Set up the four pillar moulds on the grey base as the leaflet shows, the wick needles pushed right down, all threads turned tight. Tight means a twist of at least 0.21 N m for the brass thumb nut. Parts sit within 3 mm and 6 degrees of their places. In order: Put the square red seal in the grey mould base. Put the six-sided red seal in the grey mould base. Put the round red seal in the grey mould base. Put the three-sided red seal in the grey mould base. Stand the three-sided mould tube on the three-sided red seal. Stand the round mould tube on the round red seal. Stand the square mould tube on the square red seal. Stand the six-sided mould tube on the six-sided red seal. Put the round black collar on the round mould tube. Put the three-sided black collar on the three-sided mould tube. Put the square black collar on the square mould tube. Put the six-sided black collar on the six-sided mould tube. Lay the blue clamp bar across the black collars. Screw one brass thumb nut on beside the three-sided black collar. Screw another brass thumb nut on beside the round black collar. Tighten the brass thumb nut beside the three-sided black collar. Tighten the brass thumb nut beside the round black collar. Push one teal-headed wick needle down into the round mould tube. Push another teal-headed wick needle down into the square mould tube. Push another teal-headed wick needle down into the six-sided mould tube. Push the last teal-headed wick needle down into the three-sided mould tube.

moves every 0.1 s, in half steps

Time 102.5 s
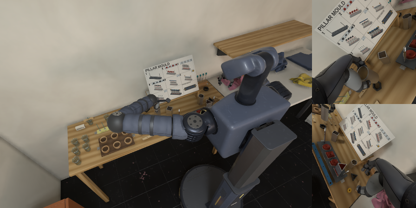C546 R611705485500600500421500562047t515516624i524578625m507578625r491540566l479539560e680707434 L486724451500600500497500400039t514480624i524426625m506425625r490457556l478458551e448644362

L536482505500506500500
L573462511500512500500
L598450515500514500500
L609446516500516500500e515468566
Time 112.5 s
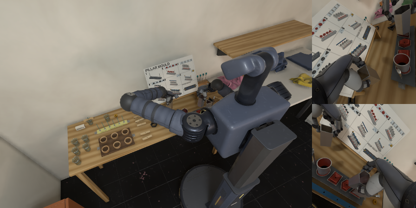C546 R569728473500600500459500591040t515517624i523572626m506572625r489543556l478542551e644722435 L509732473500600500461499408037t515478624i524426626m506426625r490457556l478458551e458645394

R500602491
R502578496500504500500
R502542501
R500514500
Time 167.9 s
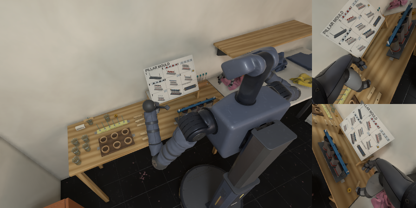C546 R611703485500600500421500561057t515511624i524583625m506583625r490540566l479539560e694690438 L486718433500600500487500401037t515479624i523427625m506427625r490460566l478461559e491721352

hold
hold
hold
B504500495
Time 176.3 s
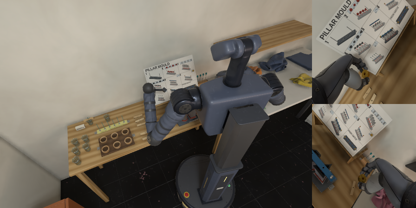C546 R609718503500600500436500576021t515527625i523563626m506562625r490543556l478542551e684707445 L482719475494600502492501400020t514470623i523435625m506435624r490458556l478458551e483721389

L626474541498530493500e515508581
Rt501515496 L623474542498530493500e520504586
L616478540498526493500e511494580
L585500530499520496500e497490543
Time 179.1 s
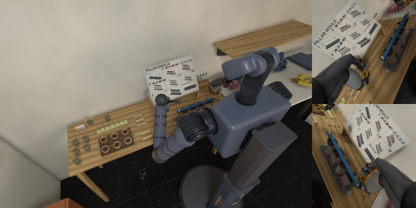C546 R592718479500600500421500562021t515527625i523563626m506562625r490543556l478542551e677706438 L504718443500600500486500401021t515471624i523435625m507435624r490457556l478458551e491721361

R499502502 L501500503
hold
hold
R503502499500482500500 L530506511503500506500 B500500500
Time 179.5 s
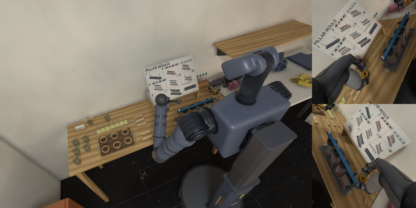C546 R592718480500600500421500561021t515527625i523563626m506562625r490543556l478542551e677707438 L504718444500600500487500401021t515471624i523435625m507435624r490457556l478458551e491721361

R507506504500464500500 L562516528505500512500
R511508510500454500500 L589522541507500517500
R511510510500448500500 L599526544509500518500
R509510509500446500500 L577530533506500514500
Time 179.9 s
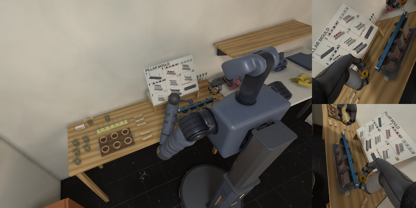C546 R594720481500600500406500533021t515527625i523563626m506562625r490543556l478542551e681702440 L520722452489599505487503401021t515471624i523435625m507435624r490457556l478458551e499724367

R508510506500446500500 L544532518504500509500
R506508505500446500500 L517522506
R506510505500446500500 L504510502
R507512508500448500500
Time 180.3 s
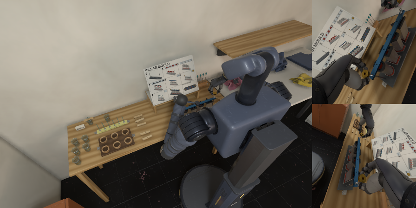C546 R595722482500600500400500493021t515527625i523563626m506562625r490543556l478542551e680699445 L526727454485599506486504401021t515471624i523435625m507435624r490457556l478458551e503725368

R510514507500450500500 L502502501
R508520506500462500500
R504524502500474500500
R500516500500486500500
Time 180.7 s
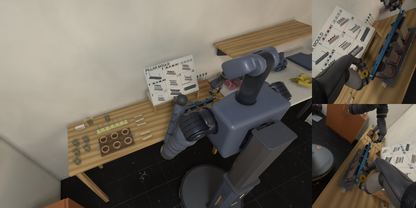C546 R597726484500600500407500464021t515527625i523563626m506562625r490543556l478542551e677699448 L527727454485599506486504401021t515471624i523435625m507435624r490457556l478458551e503726368

R500506500
hold
hold
R500500500500498500500
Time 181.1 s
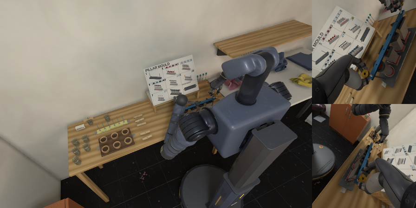C546 R597727484500600500407500463021t515527625i523563626m506562625r490543556l478542551e676699448 L527727454485599506486504401021t515471624i523435625m507435624r490457556l478458551e503726368

R500500500
hold
hold
R500504500t501514496i499491497m500494498 L498504499499500493500
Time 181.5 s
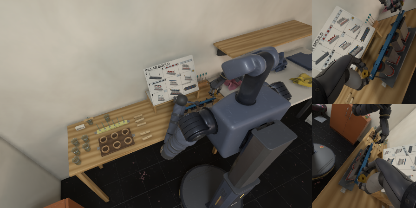C546 R597727484500600500408500462021t515527625i523563626m506562625r490543556l478542551e676699448 L526727454485599506486504401021t515471624i523435625m507435624r490457556l478458551e503726368

R497510501497500501500 L496508500497500487500
R498512499496500500500 L497512501
R498510499t501516496 L499510502499500497500
Rt501517496i498491497m500493497 L500506500
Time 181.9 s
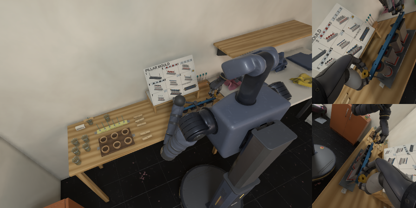C546 R596729484500600498408499462021t515526624i524562625m506563625r490543556l478542551e675700448 L526730455491599505487504401021t515471624i523435625m507435624r490457556l478458551e503726366

hold
hold
Rt502517496
R500500500
hold
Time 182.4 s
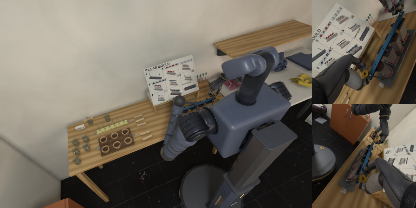C546 R596730484500600498408499462021t515526625i523562625m506562625r490543556l478542551e675700448 L526730454491599505487504401021t515471624i523435625m507435624r490457556l478458551e503726366

Rt502515496m500494498 L500500500
R500506500502500501500i499492497 L500506500
R499512497 L499512497
R499514497502500501500t501514497 L499514497
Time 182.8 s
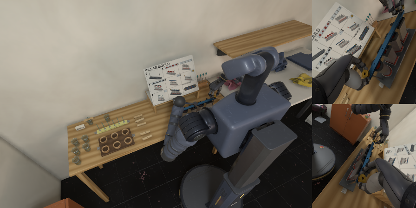C546 R596731484500600499408499462021t515526625i524562625m507563625r490543556l478542551e676700447 L526731454491599505487504401021t515470624i523435625m507435624r490457556l478458551e503726365

R499510497 L501512498
Rt502515496
R500502500
R500502500 L498502499
hold
Rt502517496i498491498m500493498
Rm500493497
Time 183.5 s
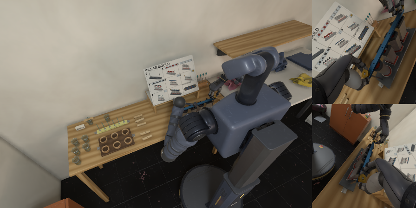C546 R596732484499600499408499462021t515526625i524562625m507563625r490543556l478542551e676700447 L526732454491599505487504401021t515470624i523435625m507435624r490457556l478458551e503726364

R499502497500508500500t502513497i499493498m500494498 L498502499500506500500t501479493i499511496m499508497
R500502500500540500500t501504499i500498499m500498499e518510473 L498502499498542499500t500484495i499509497m499506498
R500502500500572500500t501500500i500501500m500501500 L496502498498580499500t500487496i499507498m499504499
R500502500500588500500 L496502498500596500500t500489497i499507498m500504499e422460511
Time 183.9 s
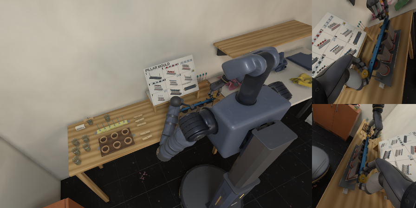C546 R596732484499600499401499488023t514525625i524563625m507563625r490543556l478542551e680702442 L526733454493599507458503409021t515470623i524434625m506434624r490457556l478458551e495722364

R500502500500594500500t501501500 L496502498501600498500t500490497
R499502502500594500500e509528448 L496502500501602498500t500489497
R501500503500594500500 L497502501498602499500t501487496i499509497m500506498e463462558
R501500503500592500500i500499499m499498499 L497502501498600499500t501485496m500507498
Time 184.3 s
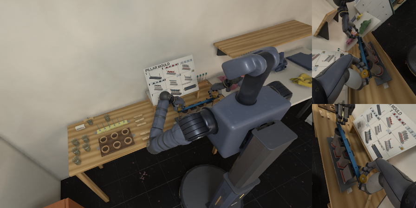C546 R596733484499600499416500555025t515525625i524564626m507565626r490543556l478542551e682707431 L526733454499599510408503462021t514470623i524434625m506434625r490457556l478458551e483714373

R501500503503592499500 L497502501500602500500i499510498
R502500501501594498500m500497499 L497502501500602500500t501482495i499510498m500508498
R500498500500594500500t501502500 L499502502498602499500e486438587
R500500500501592498500m500497500 L501502503498602499500t501483495i498509497m500507498e474412590
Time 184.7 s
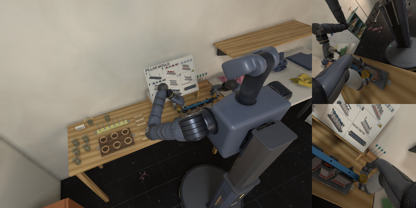C546 R596733484498600500470499596025t515525625i524564625m507564625r490543556l478542551e668719425 L526733455507599508406504535021t514471624i524436625m505435625r490457556l478458551e481703391

R500500500501586498500t501503500i500498500 L499502502500594500500t501485496i498507498m500505499e479408584
R500500500501554498500t501503499 L497502501500558500500t501487496i499506498m501504499
Rm500497499 L500502500498522499500t501488497m501503499e501478521
R501500498498502499500 Lt500490497i499506498
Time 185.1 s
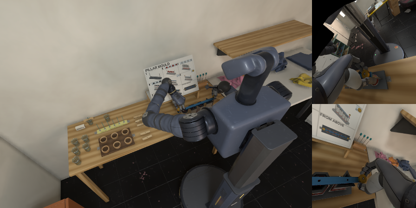C546 R597733484499600502511499599024t515525625i524563625m507564626r490543556l478542551e655724423 L526732455510599504431504572021t514471624i524435625m506435625r490457556l478458551e478691402

Rt501504499m500497499
hold
Rt501500499i499502499m500501499 Lt501492498i499504499m500503499
Rt501499499i499503499m500502498 Lt500497500i500501500m500501500
R498500499501494498500i499503500m500502499 L500502500501494503500t500501500i500499500m500499500e489488499
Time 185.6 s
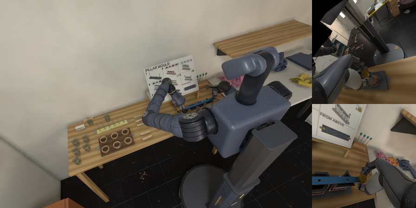C546 R597733484499600501511499599026t516524624i524565624m507565625r490543556l478542551e655724424 L526733455510599503431504572022t514472624i524435625m506435625r490457556l478458551e478691402

R499498497499454497500t500498500i500503500 L500500500494454511500t500501500i500498500m500498500e472486481
R500496496498410499500i500501501m500501501 L503496499489410517500t500501500i500499500
R503496495498390499500t499499501i501500500 L503496499492390512500e464520430
R502496496500386500500m500501500e602432525 L503496499496388503500
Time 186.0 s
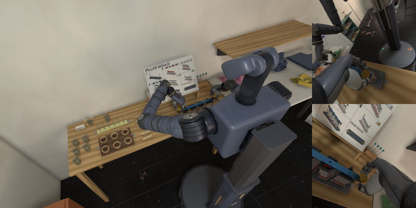C546 R597732484501600500458500591030t516523624i524567625m507567626r490543556l478542551e671717426 L526732455499600500403499526026t514473624i524433625m506432625r490457556l478458551e471691394

R501498498499384502500 L499498497500388500500
R500498500499386502500e558432545 L498500499501388498500
R501498503499390502500m500499500 L500500500503390499500e486522423
R501500503498390504500e494464555 L503500499503392499500m500501500e516552434
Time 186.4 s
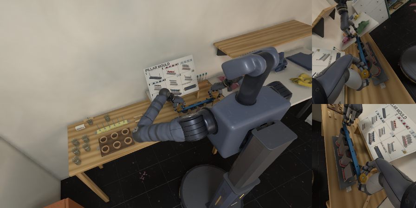C546 R597732483502600501404501529030t515523625i524567625m507568625r490543556l478542551e684703436 L526732454499600500416499446027t514474624i524433625m506431625r490457556l478458551e466695376

R500498504498390504500m500498500 L501498498501392498500e533562449
R499498502499392502500 L500500500500392500500
R499498502500390500500 L499500502500390500500
R497500501500388500500 L502500501500388500500
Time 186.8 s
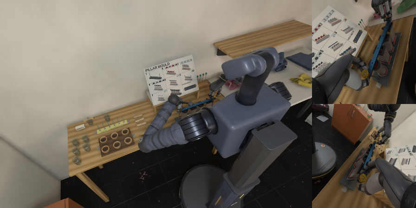C546 R597732484500600501413501450029t515523625i524567625m507567626r490543556l478542551e674699449 L526732454500600500481500402026t514474624i524433625m506432625r490457556l478458551e474707370

R497498501500386500500e428468569 L500500500499386502500
R497498501500390500500e444438574 L502500501499390502500
R501498503500426500500t500501500i500501501m500502500r500498504l501498502e467444555 L503500499499424502500
R504500502498470499500t500502500l500499503 L503500499499468502500
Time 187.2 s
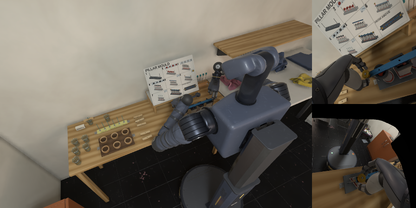C546 R596732484500600501470501405029t515523625i524567625m507567626r490543556l478541551e663690463 L526732455501600500552500414026t514474624i524433625m506432625r490457556l478458551e492718377

Rr500499503l501498506
Ri499500500r500500502
R498500499t500504500i499496500m500497500r500499507l501499505 Lt501498500i500502500m500502500r500503508l501502506
R497502501502502501500t500505499i499497499m500497499r500499506e504494502 L500502500499502502500t502493499i499503499m500503499r500503509l501503508
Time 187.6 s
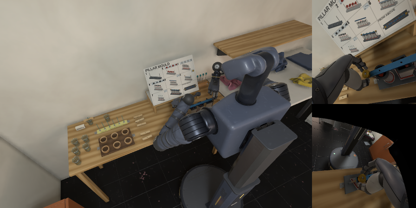C546 R597732484500600500472500404028t515525625i524567626m507568626r490541561l479539557e662689464 L526732454500600500554500416026t514473624i524433625m506433625r490458558l478459552e492718378

R497502501502506501500t500503500i500497500m500498500l500500502e510488503 L502502501499506502500t502483495i498508498m500508497r500502505l501502505
R500500500502538501500t500504499i500497499m500498499e536486492 L500502500500540500500t503475491i498512496m499511495r500499498l500499499
R500500500500578500500t500510498i499494499m499496499r500500498l500500498 L500502500498584499500t502477492m500510496r500500497l501500497
R503500499499598502500t501515496i499492498m499493498r500500497 L498500499498608499500i499511497m500510497r500500497l501499498
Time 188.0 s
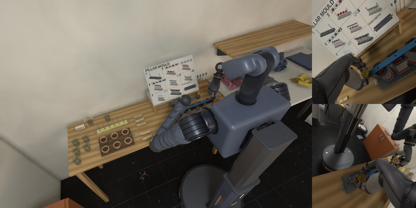C546 R596732484500600501446501416023t515528624i524566626m507566625r490540565l479539559e669687461 L526732454499600499526499403021t515470623i524435625m506435624r490459561l479460555e485714374

R501500498499604502500t501510498i499494499m500496499l501500497 L498500499500614500500t502479493m500509497r500500497l500499498
R500500500500606500500t502508498i499496499m500498499r500500497l501501497 L498500499501614498500t502481494i499510498l500500498
R500500500500606500500r500500497 L498500499499612497500t502483495i498509498m500508498r500499497l500500498e447444506
R501500498501600503500t503507498l500500498 L498500499499610497500t502485496i498508498m500507498l500499498
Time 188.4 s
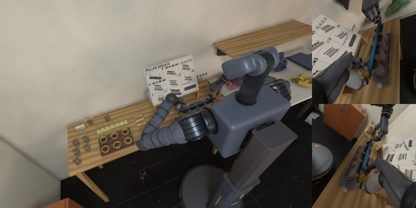C546 R597732484501600500402501479022t514528624i524565626m506565625r490540561l479540555e686686450 L526732455498600499445499416021t514470624i524435625m506435625r490459558l479460553e469701371

R501500498501592503500t503506499r500500497l500500498 L500502500499608497500t501487496i499507498m500506498r500499498
R499500497499586502500t503507499l500500498e527500469 L499502502499610497500t501489497i499506498m500506498
R499500497500584500500t503507498r500501498l500501498 L500502500498614499500t501490497m500505498r499499499
R499502497500586500500t503508498 L500500500500614500500i499505499
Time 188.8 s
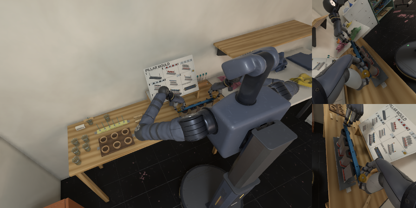C546 R597732484500600500410500543022t514528624i523565626m506565625r490540558l479540553e693685444 L526732455499600500401499484021t514471624i524435625m506435625r490458557l478458551e469695384

R498502499500592500500t503507498r499501499l500501499 L500500500500614500500t501489497r500499499
R496500498500598500500t503508498i499495498m500497499r499501499l500501499 L500500500500614500500t501486496i499506498r500499499
R496500498500604500500t503509498i499494498m500496499 L500500500498612499500i499507498m500506498e540456588
R496500498500608500500t503510498r500501499 L500500500498576499500e521454560
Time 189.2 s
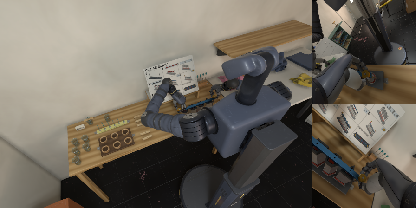C546 R597732484499600500460499592022t514528624i523565625m506565625r490542557l478542552e684698441 L526732455500600500422500563021t514471624i523435625m506435624r490457556l478458551e477688403

R496500498498606499500t503512497m500495498r500501499l500500499e393578508 L498500499500530500500t501485495
R497500496499572497500 Lt500485496
R496500498500530496500t503511497r500501499
R496500498499506497500
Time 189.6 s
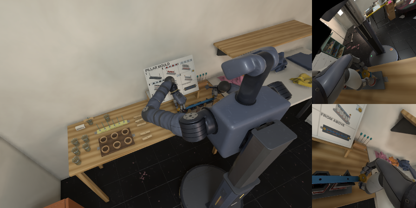C546 R597732484499600501512499599022t514529624i523565625m506565625r490543556l478542551e670709441 L526732455500600500432500573021t514471624i524435625m506434625r490457556l478458551e478685406

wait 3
Lt502487496
hold
hold
Rt502507499i499496499m500497499 L499500497500502500500t501492498i500504499m500503499
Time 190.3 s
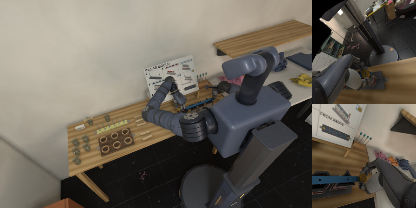C546 R597733484500600501512499599022t514529624i523565625m506565625r490543556l478542551e669709442 L526732455500600500431500573021t514471624i524435625m506435625r490457556l478458551e478685406

R498500499500494500500t500501500i500499500m500499500 L499500497500494500500t500499500i500501500m500501500
R498500499500454500500t500499500i500501500m500501500 L499500497500454500500t500501500i500499500m500499500
R498500499499408497500t500499500i500502500m500502500 L497500496502410501500t500501500i500498500m500498500
R501500498499388497500 L497500496502390501500
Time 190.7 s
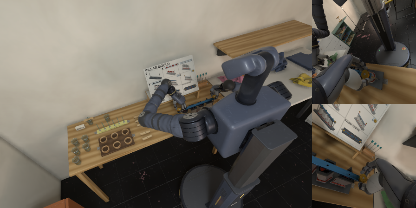C546 R596733483501600500467500594026t514526624i523567625m506567625r490543556l478542551e679703441 L526732454499600500407499537026t513473624i524433625m506432625r490457556l478458551e473688399

R503500499500386500500 L499500497500388500500e450514409
R502500501499392502500e563402517 L500500500501394498500
R502500501499402502500e540402532 L499500502503402499500m500502499
R501500503499410502500e517418536 L500498500503408499500e480512434
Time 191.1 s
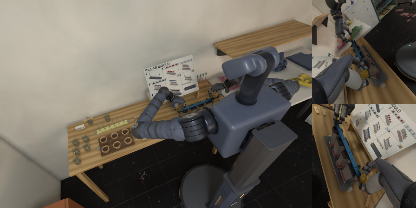C546 R597733483501600501410500545026t514526624i523567625m506568625r490543556l478542551e693683445 L526733454499600499408499462026t513473624i524433625m506431625r490457556l478458551e465690382

R502498505499414502500 L501498498501412498500e504538439
R500498504499416502500 L500500500501412498500m500502500e527560448
R499500502500410500500 L502500501500408500500i499501500m500503500e544572458
R499500502500404500500 L500500500499404502500m500503499
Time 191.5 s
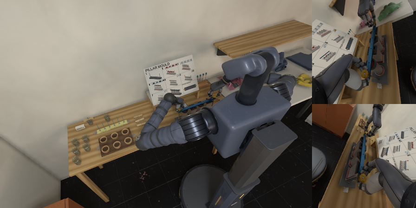C546 R597733484500600501402500481026t514526624i523567625m506568625r490543556l478542551e690678452 L526732454500600499452499412026t513473624i524433625m506432625r490457556l478458551e469701370

R499500502498396499500 L500500500501398503500m500503499e557562494
R497500501498388499500 L499502502501392503500i500501500
R497500501500384500500 L499500502500388500500m499504499
R497500501500386500500e410496553 L499500502500388500500
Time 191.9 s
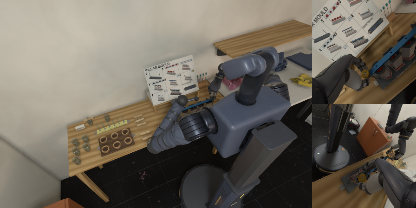C546 R596733484499600500448500415026t514526624i523568625m506568625r490543556l478542551e673682462 L526732454501600500530499405025t513473624i524433625m506433624r490457556l478458551e484715372

R498498499501420498500 L501500498501420503500
R500498500501464498500 L504500497498466504500m500501500
Li500501499m501500500
L503500499499500502500
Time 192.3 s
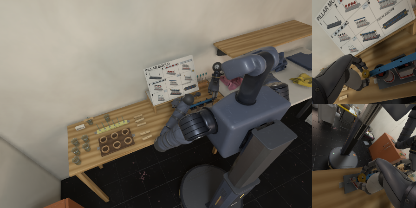C546 R596732484499600500472500404026t514526624i523568625m506568625r490543556l478542551e665681467 L526732454500600500553500415025t513473624i524432625m506433625r490457556l478458551e494719377

Li500502499
Rt501502500i500499500m500499500r500498505l501498504 Lt502500500i500499500m500499500r500502505l500502504
Rt501506499i500498500m500498500r500497510l501497508 Lt502497500i499500500m500501500r500503510l501503508
R502500501501504498500t502515496i500493498m500494498r500498507l501498506 L502498501501504498500t502486497i499505499m500506498r500502507l501502506
